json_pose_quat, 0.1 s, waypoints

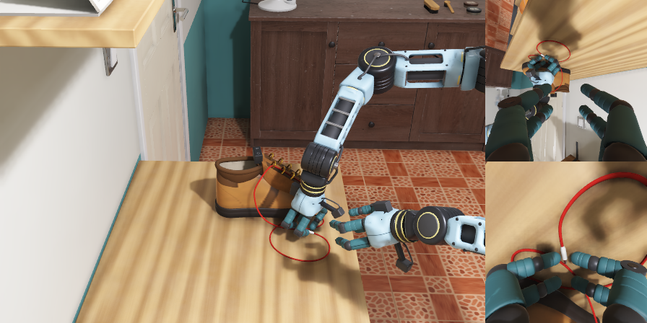R 540 -131 -1, 11 -11 -99, 70 71 0, 11, tips 19 -14 109, 19 14 109, -19 14 109, -19 -14 109. L 495 85 172, 50 -70 -50, 81 58 0, 41, tips 19 28 131, 19 -28 131, -19 -29 131, -19 28 131. Base. Camera 789 982 875, -8 -86 -51, -100 9 0
{"right": {"position": [0.540, -0.131, -0.001], "rotation": [0.072, 0.378, 0.923, -0.031], "gripper": 0.011, "thumb": [0.019, -0.014, 0.109], "index": [0.019, 0.014, 0.109], "middle": [-0.019, 0.014, 0.109], "ring": [-0.019, -0.014, 0.109]}, "left": {"position": [0.495, 0.085, 0.172], "rotation": [0.443, 0.397, 0.771, -0.228], "gripper": 0.041, "thumb": [0.019, 0.028, 0.131], "index": [0.019, -0.028, 0.131], "middle": [-0.019, -0.029, 0.131], "ring": [-0.019, 0.028, 0.131]}, "base": [0.000, 0.000, 0.000]}

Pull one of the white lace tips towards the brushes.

{"right": {"position": [0.540, -0.131, -0.006], "rotation": [0.072, 0.378, 0.922, -0.030], "gripper": 0.013}, "left": {"position": [0.494, 0.085, 0.172], "rotation": [0.443, 0.396, 0.771, -0.227], "gripper": 0.040}}
